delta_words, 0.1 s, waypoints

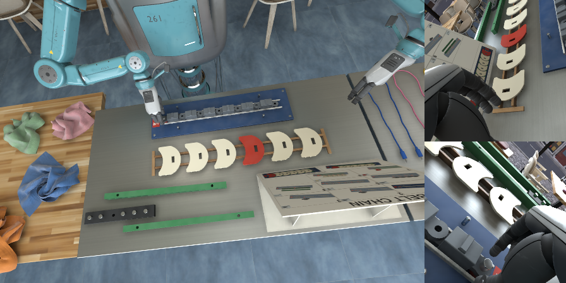R -268 697 392, 2 100 -3, 10 -3 -99, 19, tips 15 23 125, 15 71 126, 7 43 74. L 414 582 385, 0 100 0, 75 0 67, 56, tips 15 -11 124, 21 -82 126, 4 -83 125. Base. Camera 736, -9 93 37, 100 10 0

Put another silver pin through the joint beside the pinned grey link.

R up 16 near 2 open 1t500500500i500500500m500500500 L up 1 tipaway 0 open 1t500500500i500500500m500500500 B499500500
